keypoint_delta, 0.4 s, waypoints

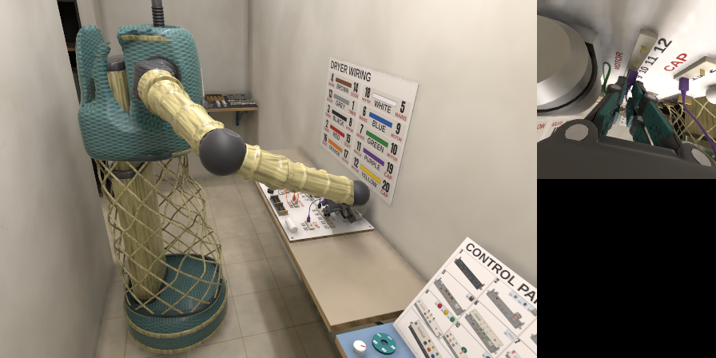R 253 665 1117, -20 65 73, -96 0 -26, 11. Base. Camera 1589, 2 45 90, 100 -3 0

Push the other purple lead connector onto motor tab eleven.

R500509498497498500505499502 B500500500
